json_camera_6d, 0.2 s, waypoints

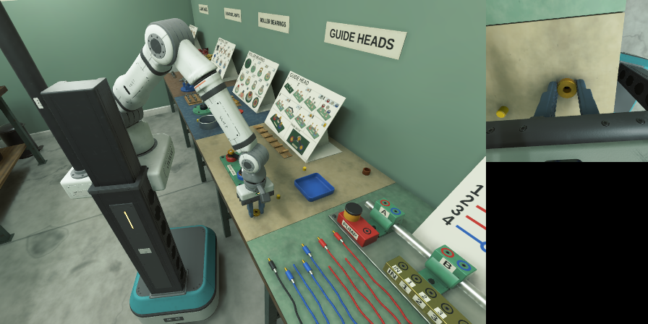R 45 168 816, 6 80 59, -92 27 -28, 27. Base. Camera 637, -6 -80 -59
{"arm": {"position": [0.045, 0.168, 0.816], "rotation": [0.382, 0.530, -0.757, -0.922, 0.272, -0.276], "gripper": 0.027}, "base": [0.000, 0.000, 0.000]}

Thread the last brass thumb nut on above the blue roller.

{"arm": {"position": [0.043, 0.148, 0.800], "rotation": [0.398, 0.525, -0.752, -0.915, 0.281, -0.289], "gripper": 0.016}, "base": [0.000, 0.000, 0.000]}
